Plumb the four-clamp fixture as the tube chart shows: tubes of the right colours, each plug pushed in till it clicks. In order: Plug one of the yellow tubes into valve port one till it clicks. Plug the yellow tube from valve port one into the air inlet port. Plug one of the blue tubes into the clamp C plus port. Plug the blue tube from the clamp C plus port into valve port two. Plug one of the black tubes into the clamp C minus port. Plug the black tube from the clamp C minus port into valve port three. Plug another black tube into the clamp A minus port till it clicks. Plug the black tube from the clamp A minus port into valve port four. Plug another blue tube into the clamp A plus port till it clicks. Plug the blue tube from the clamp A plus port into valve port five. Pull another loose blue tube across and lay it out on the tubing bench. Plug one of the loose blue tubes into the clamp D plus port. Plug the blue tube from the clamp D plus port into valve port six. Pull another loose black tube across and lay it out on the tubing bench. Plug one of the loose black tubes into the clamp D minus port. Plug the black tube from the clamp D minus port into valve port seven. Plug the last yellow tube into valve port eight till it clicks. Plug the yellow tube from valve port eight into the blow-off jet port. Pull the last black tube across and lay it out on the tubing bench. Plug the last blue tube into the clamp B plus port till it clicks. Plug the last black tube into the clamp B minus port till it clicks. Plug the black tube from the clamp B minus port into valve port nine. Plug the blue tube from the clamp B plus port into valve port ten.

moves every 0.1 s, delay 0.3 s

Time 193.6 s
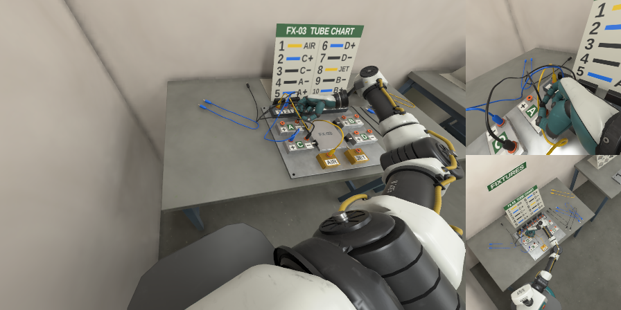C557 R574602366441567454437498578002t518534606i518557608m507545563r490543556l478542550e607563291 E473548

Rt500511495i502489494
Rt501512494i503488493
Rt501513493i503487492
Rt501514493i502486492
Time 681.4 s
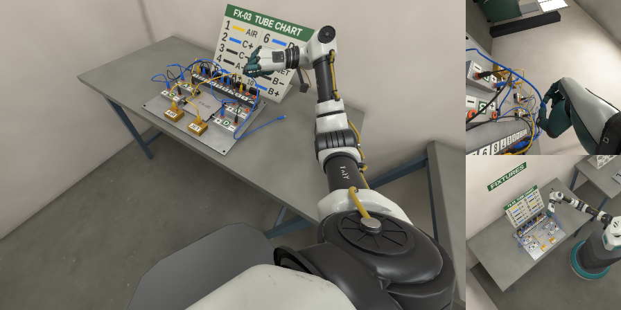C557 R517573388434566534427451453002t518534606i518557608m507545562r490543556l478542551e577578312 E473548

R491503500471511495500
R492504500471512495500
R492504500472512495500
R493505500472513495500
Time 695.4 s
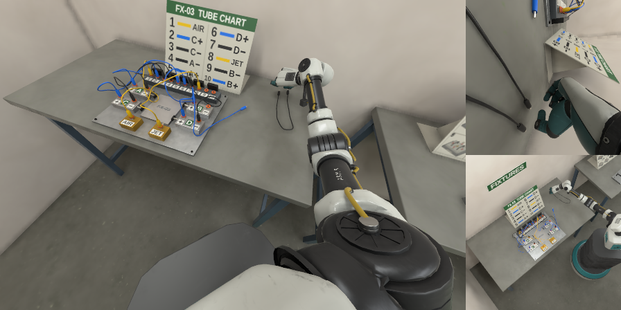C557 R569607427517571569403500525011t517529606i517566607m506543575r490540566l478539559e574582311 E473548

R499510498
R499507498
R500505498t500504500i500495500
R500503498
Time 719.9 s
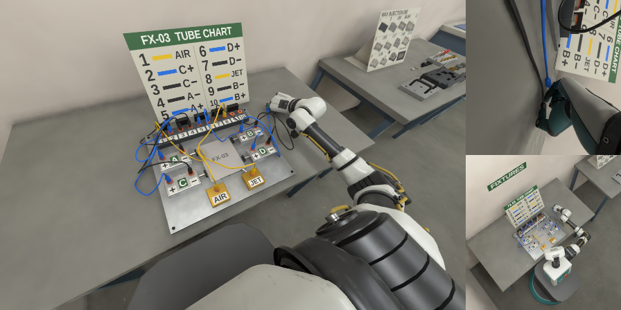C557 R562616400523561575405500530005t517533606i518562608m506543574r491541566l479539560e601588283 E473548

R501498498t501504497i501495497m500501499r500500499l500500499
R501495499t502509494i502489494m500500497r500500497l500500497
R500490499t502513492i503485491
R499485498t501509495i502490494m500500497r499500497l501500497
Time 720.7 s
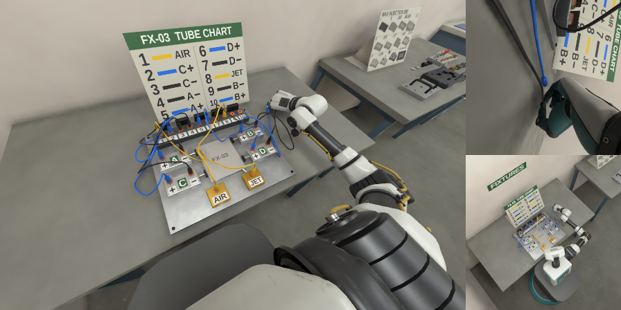C557 R562613400524562575405500531001t518534606i519558607m506543570r490540562l479539556e603584283 E473548

hold
Rt500507497i501493497m500500497r500501497l500501498
hold
R499492498501499498500
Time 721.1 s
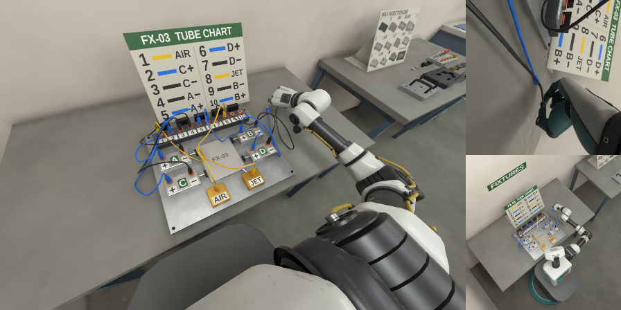C557 R562609400524562575405500531001t518534606i519558607m507543567r490540559l479539554e604582284 E473548

R498481499502498495500m500501499r500501499l500501499
R497466499503498492500
R497452500504500489500
R495444500503502490500
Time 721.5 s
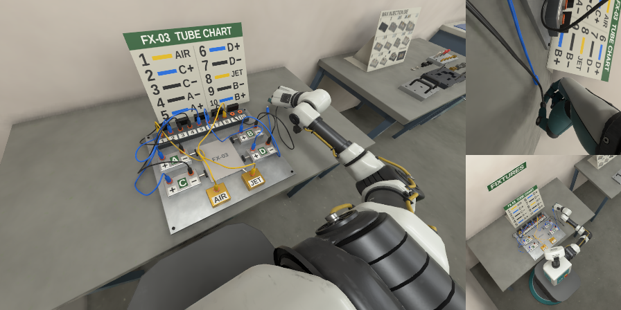C557 R562608400524561576405501530001t518534606i519558608m507543564r490541557l478540552e604581284 E473548

R491439500504503494500
R493444499503504498500
R501455498500505500500
R506470497499504499500
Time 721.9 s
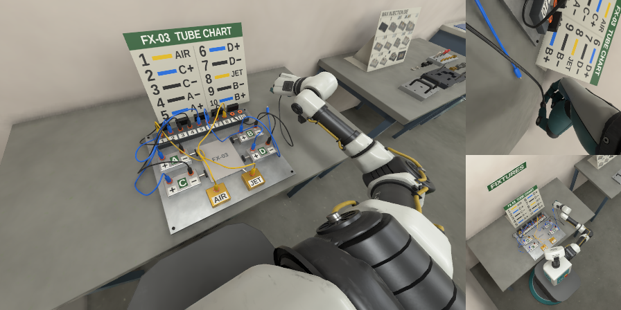C557 R561592401531554578405511530002t518534606i519558608m507544563r490542556l478541551e605576288 E473548

R505484496501503495500
R502493496503502494500
hold
hold
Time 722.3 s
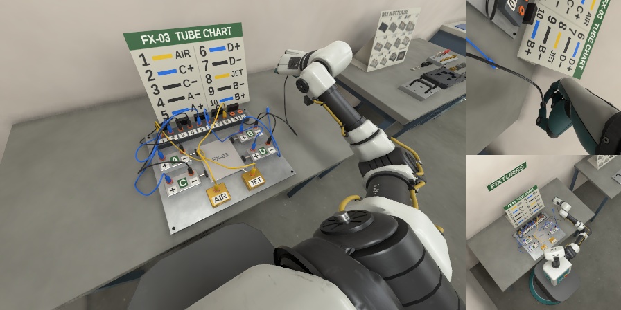C557 R561574401537553577407513535002t518534606i519558608m507544563r490542556l478541551e603573293 E473548

hold
hold
hold
R499498499
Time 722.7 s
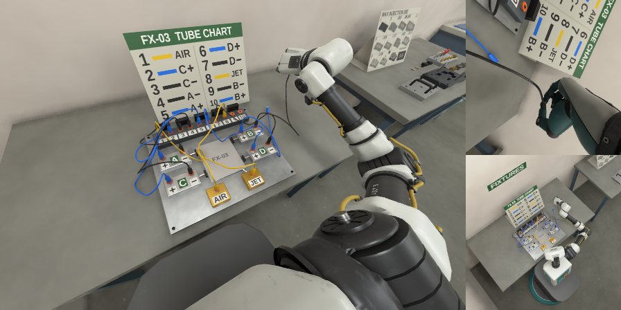C557 R562572400541549577409517537002t518534606i519558608m507544563r490542556l478541551e602574293 E473548

hold
hold
R499498499
hold
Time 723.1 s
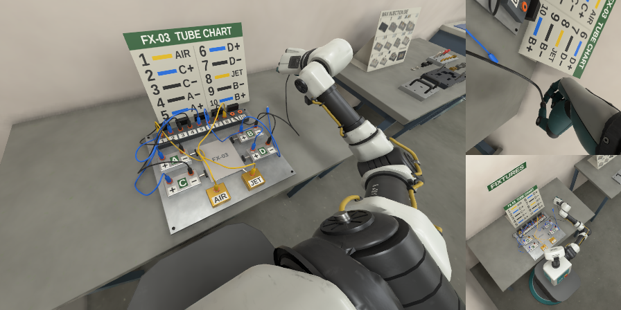C557 R562572400541549577409517537002t518534606i519558608m507544563r490542556l478541551e602574293 E473548

hold
B500503500
B499513500
B499526501
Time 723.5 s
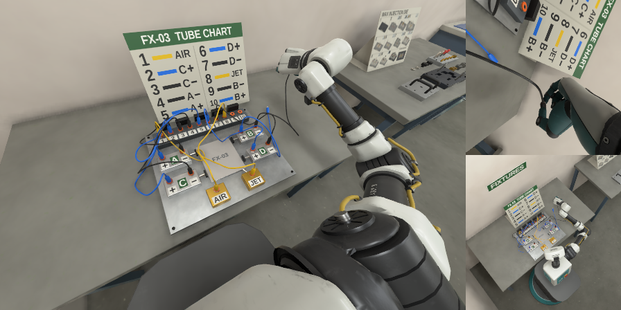C557 R562572400541549577409517537002t518534606i519558608m507544563r490542556l478541551e601575293 E473548

B498539501
B497549501
B497558501
B497561502
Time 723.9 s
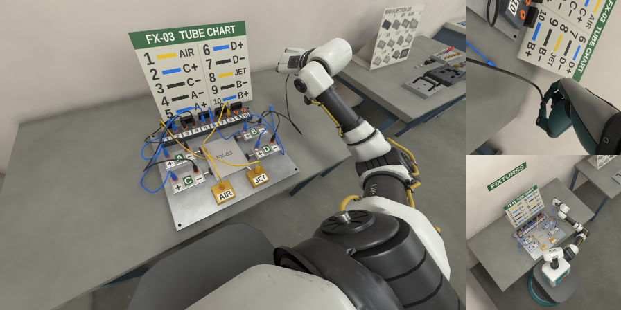C557 R561572399541549577409517537002t518534606i519558608m507544563r490542556l478541551e601575293 E473548

B497561502
B497557502
B497552501
B497543501
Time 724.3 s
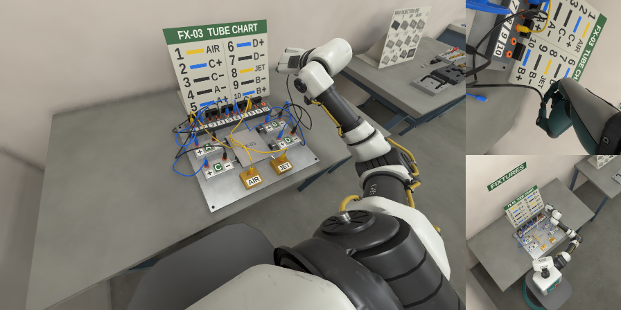C557 R562572400541548577409517537002t517534606i519558608m507544563r490542556l478541551e602575293 E473548

B498531501
B499517501
hold
hold
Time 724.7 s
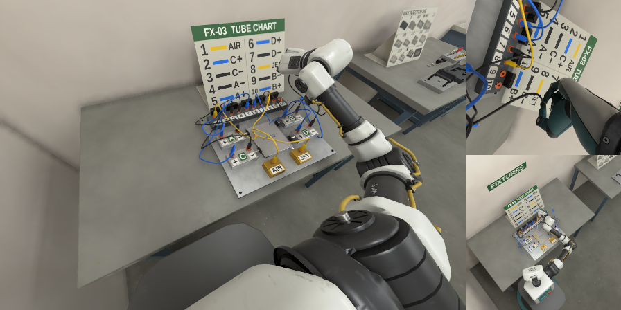C557 R563572400541548577409517537002t517534606i519558608m507544563r490542556l478541551e603575294 E473548

hold
hold
hold
hold
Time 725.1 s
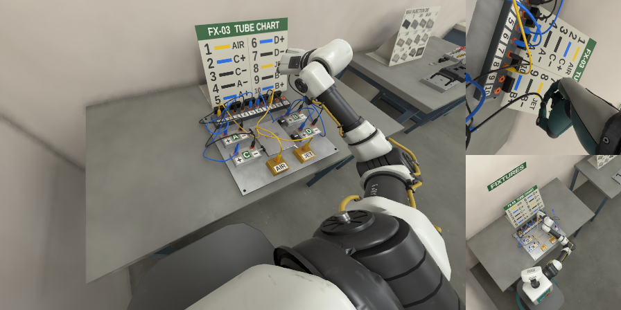C557 R562573400541549577409517537002t517534606i519558608m507544563r490542556l478541551e601575293 E473548

Rt500506498i501492496m500501499r500501499l500501500
hold
hold
hold
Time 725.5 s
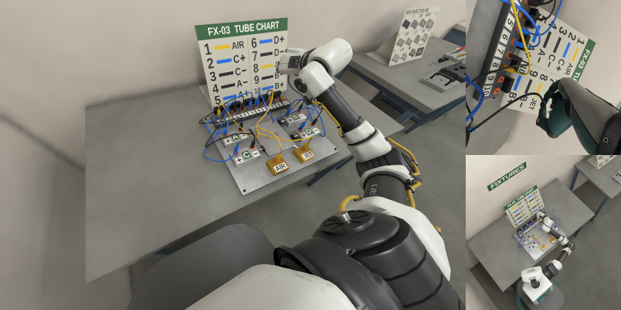C557 R562572400541549577409517537002t517534606i519558608m507544563r490542556l478541551e602575293 E473548

hold
R499497498497501505500
R500497498494503510500
R500497498491505516500
R500498498489507520500
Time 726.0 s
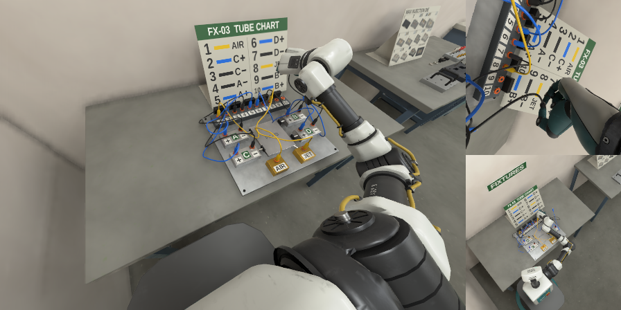C557 R562572400540549577409516537002t517534606i518557608m507545562r490543556l478542551e602574293 E473548

R501497498487509523500
R501498497486510524500
R500498497487510524500
R500499497487510524500
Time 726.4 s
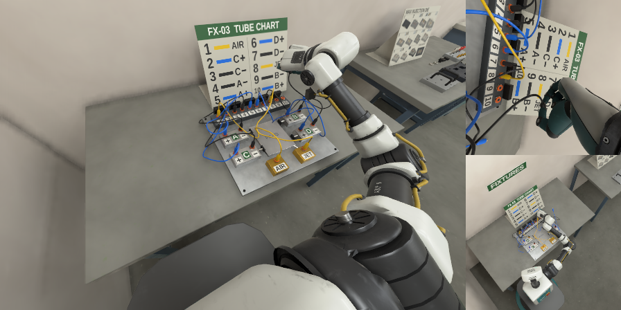C557 R562573399532568566410500544002t517534607i518557608m507545562r490543556l478542551e603570294 E473548

R501500498487511524500
R501501498487512523500
R501502498486512523500
R501503497486512523500
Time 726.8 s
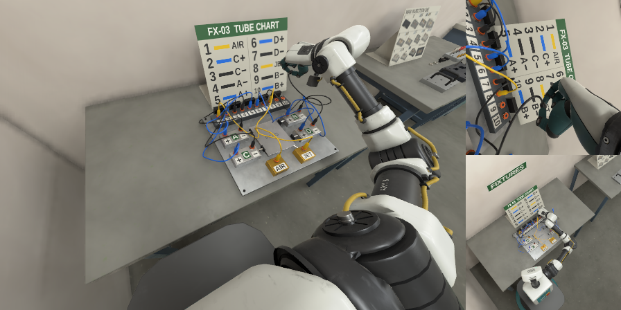C557 R561574398514587548421480558002t517534607i518557608m507545562r490543556l478542551e605565294 E473548

R501504497486513522500
R501505497485513521500
R501505498484512521500
R500506498484512521500
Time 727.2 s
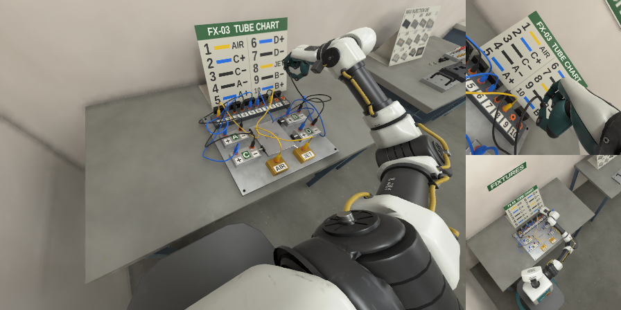C557 R561576397490595529441471575002t517534607i518557608m507545562r490543556l478542551e607561293 E473548

R500507498483512521500
R501508498483512521500
R500509498482511521500
R500513497482510519500
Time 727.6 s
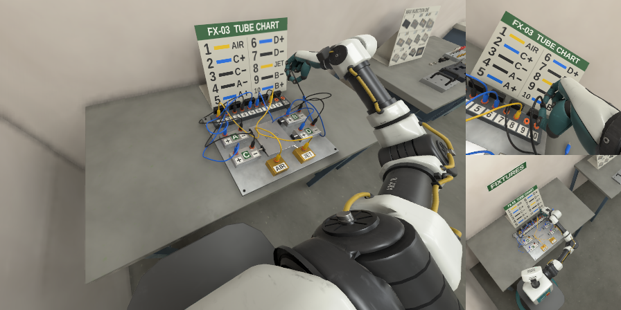C557 R561579396465593512464475590002t517534607i518557608m507545562r490543556l478542551e606562293 E473548

R500522497486508514500
R500530497490506508500t501508496
R500530497493504504500
R499524497496503502500
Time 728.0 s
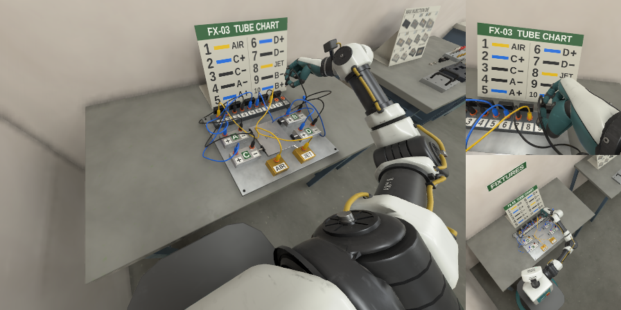C557 R560584395440580497484491598002t517534607i518557608m507545562r490543556l478542551e605566294 E473548

R500514498498502501500
R499505498
R500500498
R500499498
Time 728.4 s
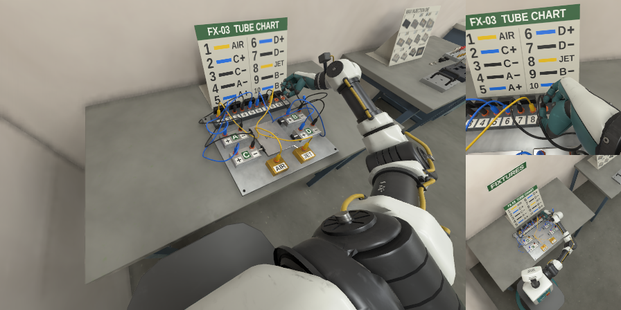C557 R560596394435576494490500599002t517534606i518557608m507545562r490543556l478542551e604570293 E473548

hold
hold
hold
R498499502
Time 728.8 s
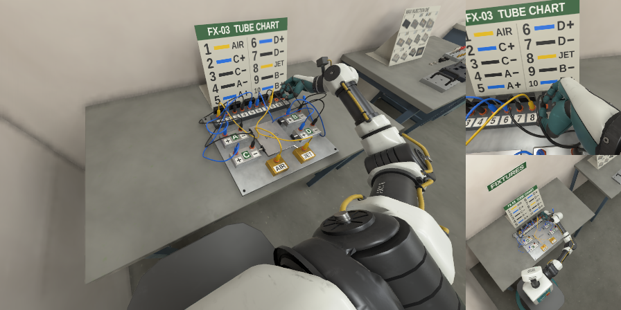C557 R560597395435576493490500599002t517534606i518557608m507545562r490543556l478542551e604570293 E473548

R497500506
R496500508
R496500507501500500500
R496500507
R496501506
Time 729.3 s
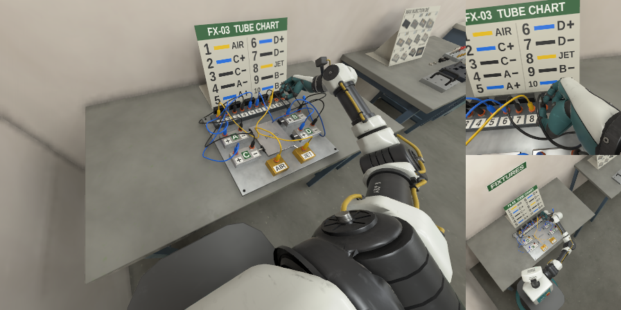C557 R559598397435576494490500599002t517534606i518557608m507545562r490543556l478542551e600574296 E473548

R497501504
R499502500
R500501498
hold
